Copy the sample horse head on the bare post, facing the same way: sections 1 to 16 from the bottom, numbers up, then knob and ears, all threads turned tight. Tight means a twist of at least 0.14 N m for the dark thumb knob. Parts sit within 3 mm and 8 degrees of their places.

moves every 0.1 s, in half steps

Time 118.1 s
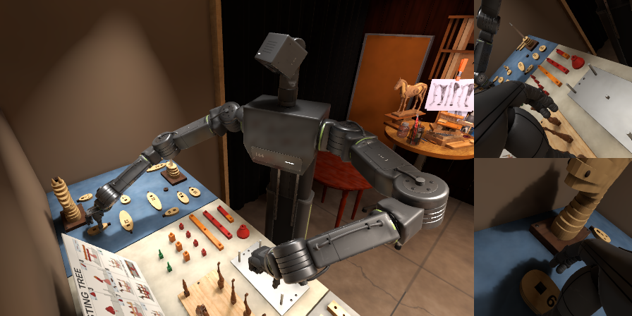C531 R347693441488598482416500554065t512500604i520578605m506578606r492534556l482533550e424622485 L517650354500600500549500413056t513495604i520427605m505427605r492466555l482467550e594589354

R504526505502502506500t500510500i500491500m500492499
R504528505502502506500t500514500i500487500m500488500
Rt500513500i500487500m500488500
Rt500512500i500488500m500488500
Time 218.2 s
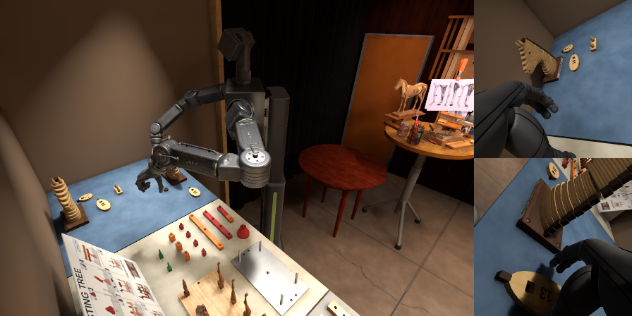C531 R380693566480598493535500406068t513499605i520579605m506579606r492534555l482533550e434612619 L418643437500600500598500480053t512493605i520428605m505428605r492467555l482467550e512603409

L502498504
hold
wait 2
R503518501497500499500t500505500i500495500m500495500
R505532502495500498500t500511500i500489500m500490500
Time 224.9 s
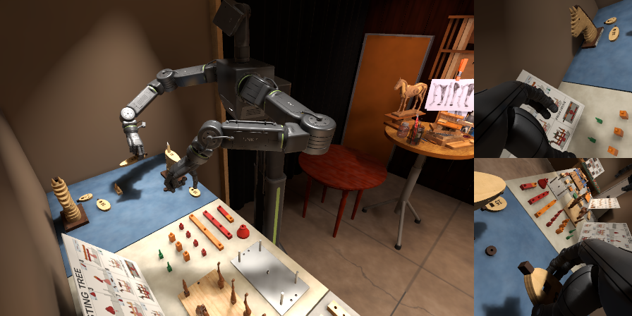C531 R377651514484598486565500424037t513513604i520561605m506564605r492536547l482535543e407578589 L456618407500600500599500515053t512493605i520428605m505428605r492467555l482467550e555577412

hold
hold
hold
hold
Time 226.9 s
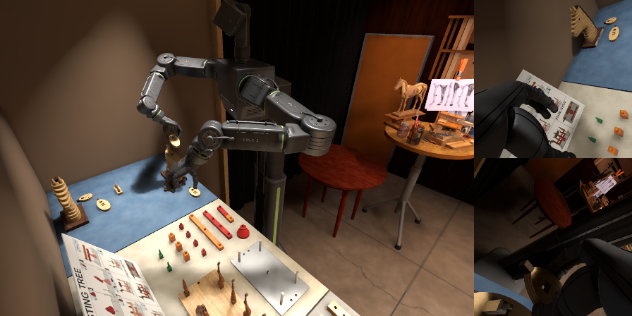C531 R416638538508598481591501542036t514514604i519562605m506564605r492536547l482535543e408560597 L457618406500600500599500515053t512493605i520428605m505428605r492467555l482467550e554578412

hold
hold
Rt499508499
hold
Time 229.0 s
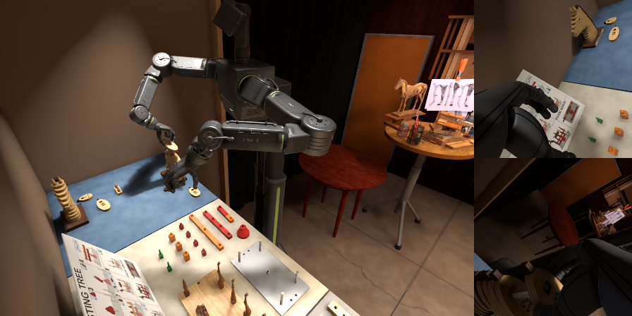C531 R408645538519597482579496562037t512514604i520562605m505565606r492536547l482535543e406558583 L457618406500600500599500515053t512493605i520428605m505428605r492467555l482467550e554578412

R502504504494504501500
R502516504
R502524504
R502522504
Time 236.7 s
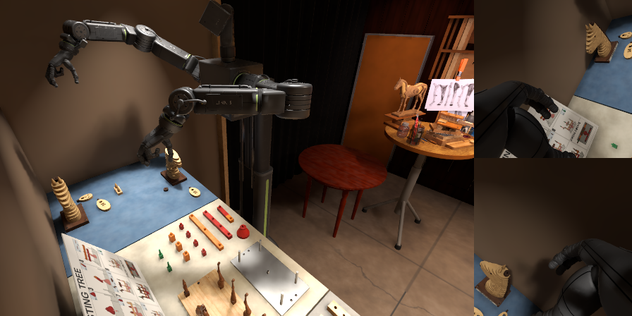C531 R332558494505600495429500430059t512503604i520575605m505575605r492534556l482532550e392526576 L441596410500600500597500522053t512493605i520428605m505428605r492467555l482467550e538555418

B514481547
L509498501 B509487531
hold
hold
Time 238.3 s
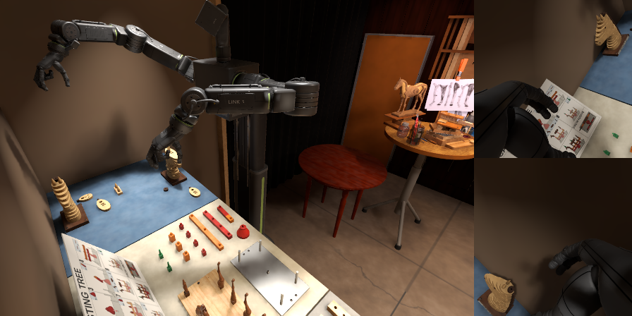C531 R332558483505600495434500425059t512503604i520575605m505575605r492534556l482532550e383526568 L447596407500600500596500529053t512493605i520428605m505428605r492467555l482467550e544555424

R502508504e500510496 L502508504e497508499
R502516504e500522496 L502518504e497518499
R502528504e499534494 L502530504e496530500
R502540504e499546494 L501540502e496542500
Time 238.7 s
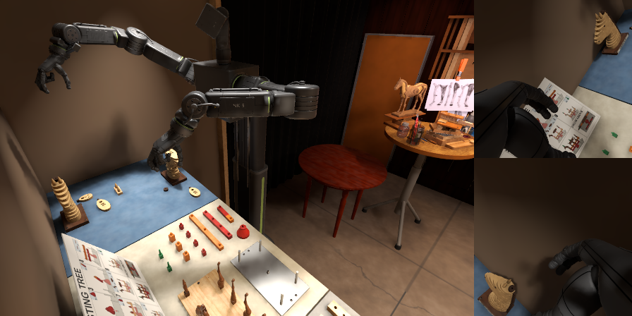C531 R332561484505600495434500425059t512503604i520575605m505575605r492534556l482532550e383528568 L447599408500600500596500529053t512493605i520428605m505428605r492467555l482467550e544557424

R502552504e498554496 L501550502e497550499
R502562504e497560497 L501560502e497556499
R502568504e496562500 L502566504e497558499
R502564504e497560497 L502562504e497556499
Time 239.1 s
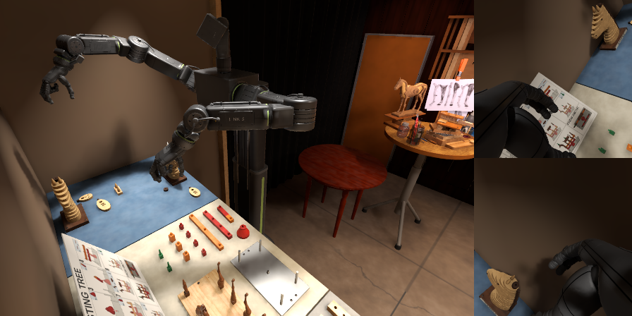C531 R332571484505600495434500425059t512503604i520575605m505575605r492534556l482532550e382537568 L447609407500600500596500529053t512493605i520428605m505428605r492467555l482467550e544566424

R502558504e498558496 L502558504e497556499
R502554504e499558494 L502554504e497554499
R503554503e499560494 L502554504e497556499
R503556503e499560494 L501556502e497556499
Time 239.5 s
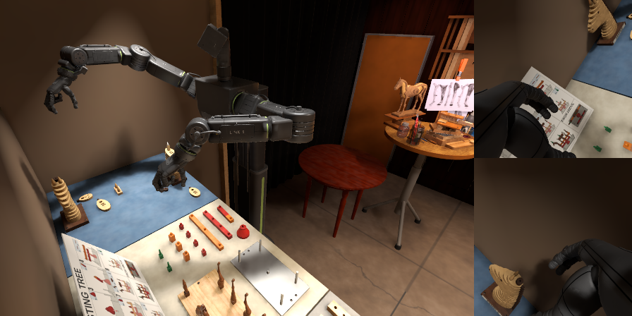C531 R332580484505600495434500425059t512503604i520575605m505575605r492534556l482532550e382547568 L447619408500600500596500529053t512493605i520428605m505428605r492467555l482467550e544575424

R502558504e498560496 L501556502e496558500
R502554504e498558494 L501554502e497556499
R502552504e499558494 L502552504e497554499
R502554504e499558494 L502554504e497554499
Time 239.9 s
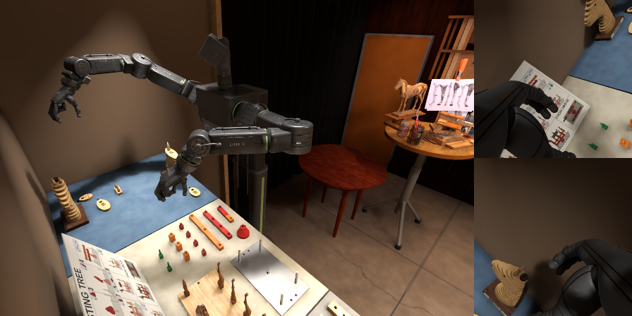C531 R332589484505600495434500425059t512503604i520575605m505575605r492534556l482532550e382556568 L447628408500600500596500530053t512493605i520428605m505428605r492467555l482467550e544584424

R501556502e499560494 L502556504e497556499
R501558502e498560496 L501558502e497556499
R501556502e498558496 L501556502e497554499
R502552504e498556496 L501552502e497552499
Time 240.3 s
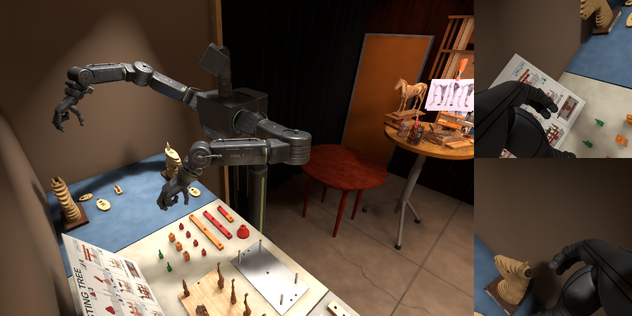C531 R332599484505600495434500425059t512503604i520575605m505575605r492534556l482532550e382565568 L447637408500600500596500529053t512493605i520428605m505428605r492467555l482467550e544594424

R502552504e500556496 L501552502e497552499
R502552504e500556496 L502552504e497554499
R502552504e500556496 L502552504e497554499
R503552501e500556496 L501550502e497554499
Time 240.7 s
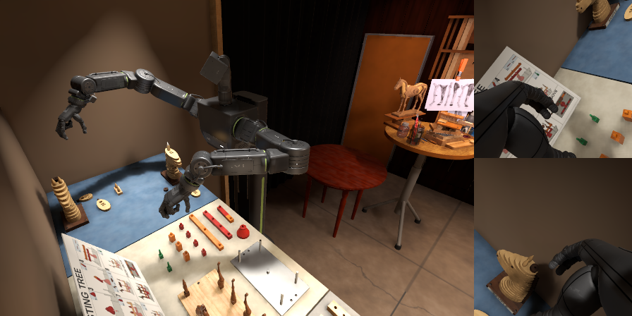C531 R332608484505600495434500425059t512503604i520575605m505575605r492534556l482532550e382574568 L447646408500600500596500529053t512493605i520428605m505428605r492467555l482467550e544602424

R503552503e500556496 L501552502e497554499
R502554504e500558496 L501554502e497554499
R502556504e498560496 L501556502e497556499
R501556502e498560496 L501554502e497556499
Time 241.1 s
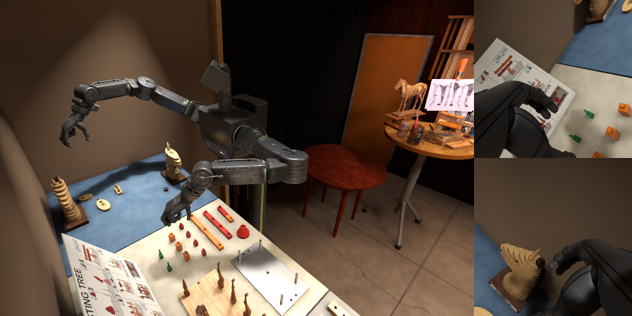C531 R332616484505600495434500425059t512503604i520575605m505575605r492534556l482532550e382583568 L447655408500600500596500529053t512493605i520428605m505428605r492467555l482467550e544611424

R501552502e499556494 L501552502e497554499
R501546502e501554493 L501546502e497550499
R502534504e503546492 L502536504e497544499
R502524504e501534493 L502522504e497530499
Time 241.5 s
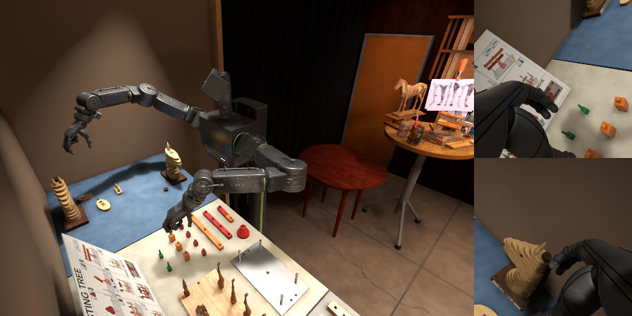C531 R332624484505600495434500425059t512503604i520575605m505575605r492534556l482532550e383591568 L447662408500600500596500530053t512493605i520428605m505428605r492467555l482467550e544620424

hold
hold
hold
R503506501
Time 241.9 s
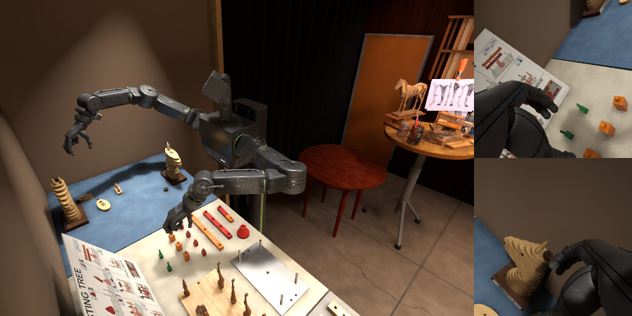C531 R332625484505600495434500425059t512503604i520575605m505575605r492534556l482532550e383593568 L447663408500600500596500529053t512493605i520428605m505428605r492467555l482467550e544622424

R503530501
R501564502
R499606503e473546518 L501500502
R500636504e469556518 L501500502
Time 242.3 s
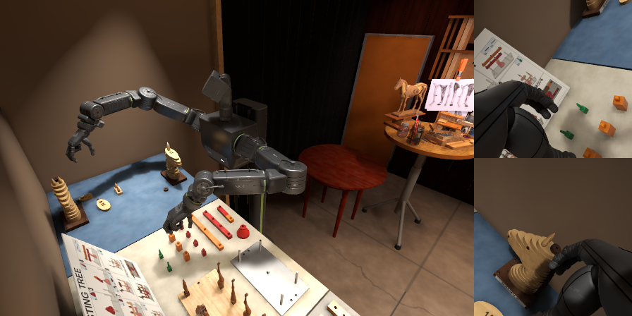C531 R332636483505600495434500425059t512503604i520575605m505575605r492534556l482532550e381596569 L447663408500600500596500529053t512493605i520428605m505428605r492467555l482467550e544622424

R502658504e466570517
R502664504e467574510
R503668503
R503666501e472580497
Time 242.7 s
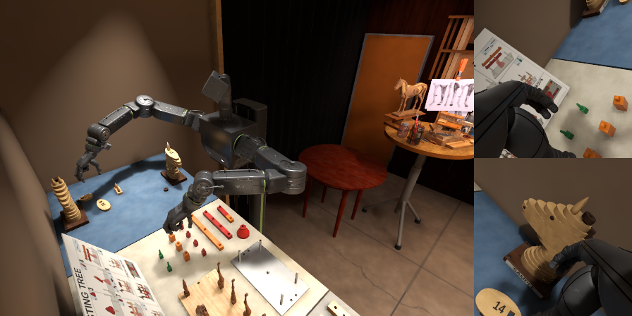C531 R332662484505600496434500425059t512503604i520575605m505575605r492534556l482532550e376607572 L447663408500600500596500529053t512493605i520428605m505428605r492467555l482467550e544622424

R503666501
R501660502
R502640504
R502610504e490564487
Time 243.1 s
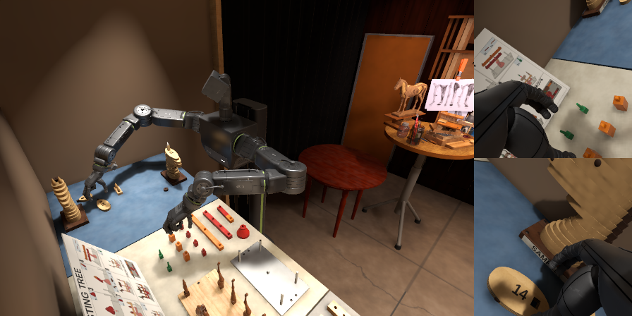C531 R332688483505600496434500425059t512503604i520575605m505575605r492534556l482532550e372620570 L447663408500600500596500529053t512493605i520428605m505428605r492467555l482467550e544622424

R503568503e492550492
Re496530495
hold
R501500502
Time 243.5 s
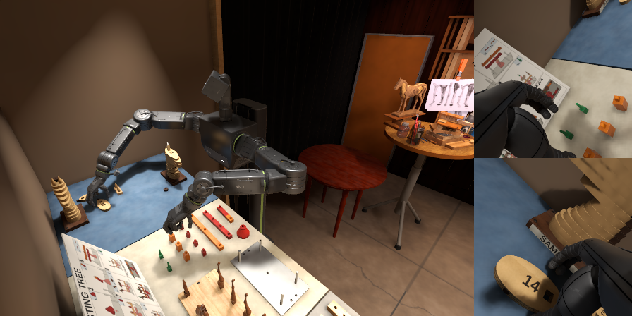C531 R332694484505600495434500425059t512503604i520575605m505575605r492534556l482532550e371625570 L447663408500600500596500529053t512493605i520428605m505428605r492467555l482467550e544622424

hold
hold
R501516502498500501500t500506500i500495500m500494500
R501528502t500512500i500489500m500489500
R502530504499502503500t500512500i500488500m500488500
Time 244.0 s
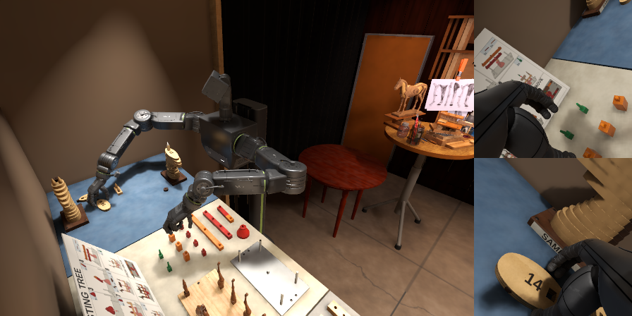C531 R332697484505600495434499425045t512511604i520568605m505568605r492534556l482532550e371626569 L447663408500600500596500529053t512493605i520428605m505428605r492467555l482467550e544622424

Rt500511500i500488500m500488500
Rt501499500i500499500m500498500
R503502501498500501500t501508499i499496499m500499499r500500499l500501499
Rt502518497i499493499m500496498r500500497l500500498
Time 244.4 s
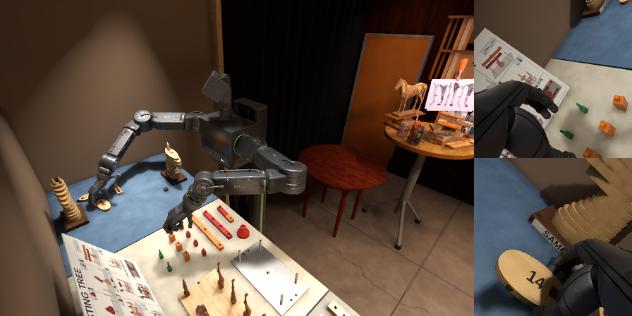C531 R332698484504600494434498425040t512512604i520566605m505563605r492534555l482533550e371627569 L447663408500600500596500529053t512493605i520428605m505428605r492467555l482467550e544622424

Rt503524495i499490498m500493498
Rt503522495i499490498l501500498
Rt503523495i499486498m499490498r500500498l501500498
R501488502502500499500t502519496i499488498m499491498r500500498
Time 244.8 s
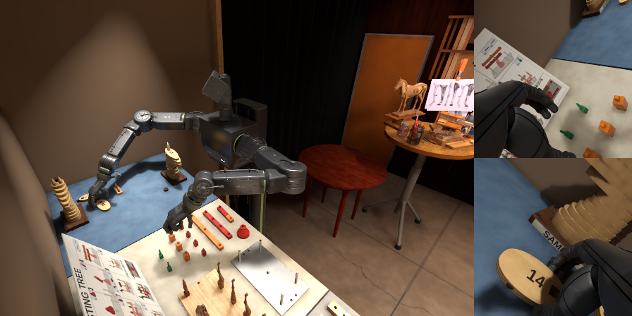C531 R332698483504600494434498425037t512514604i520566605m505563605r492534552l483533547e371627569 L447663408500600500596500529053t512493605i520428605m505428605r492467555l482467550e544622424

R503462501t502517497i499489499m500492499r500500498l500500498
R519428498502496499500t502516497i499490498m500494498r500500498l500500498
R545400494502490499500t502515498i499491499m500494499r500500498e505450517
R571384489501486497500t501514498r500500498l500501498e509440520
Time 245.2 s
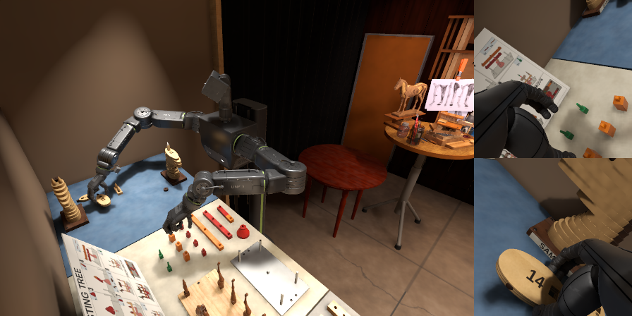C531 R336687483505600495436499423038t512513605i520566605m505563605r492534550l482533545e372623571 L447663408500600500596500529053t512493605i520428605m505428605r492467555l482467550e544622424

R591374485501482497500t501513498m500495499r500501498e512434519
R603368482501480497500i500492499e516434517
R609366479502478499500t501513498l500501499e518436512
R611368480502476499500r499501499e519438505
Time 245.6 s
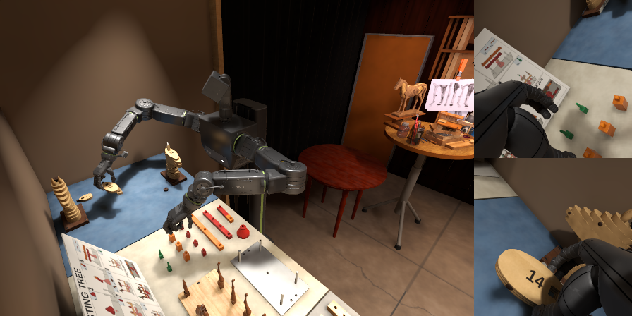C531 R352666480505600496445500417038t512513605i520566605m506563605r492535548l482534543e374612575 L447663408500600500596500529053t512493605i520428605m505428605r492467555l482467550e544622424

R616370481500476500500t501512498m500496499e520440500
R618372480499476498500l500501499e522442495
R621376478499474498500r500501499e525442487
R628382478501474497500
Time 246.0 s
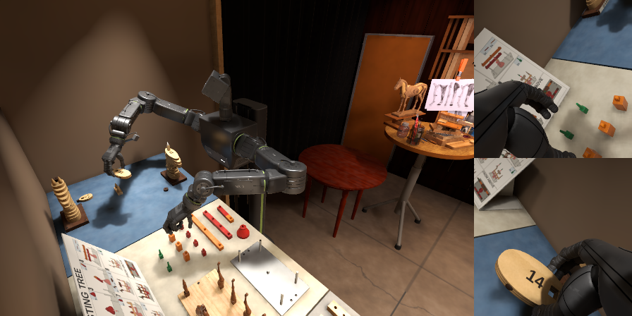C531 R370646476506600496456499410038t512513604i521565605m506563605r491536547l482535542e377602575 L447663408500600500596500529053t512493605i520428605m505428605r492467555l482467550e544622424

R633390475502472499500
R641406474502470499500
R649430473500468500500
R646456474499470498500e527464456
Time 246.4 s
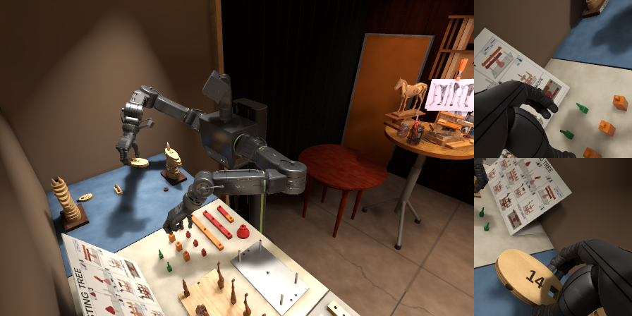C531 R393632472506600498471500404038t512513604i521565605m506563605r492536547l482535542e382594570 L447663408500600500596500529053t512493605i520428605m505428605r492467555l482467550e544622424

R628476478499474498500e524470459
R592490486501482497500
R554496494
hold
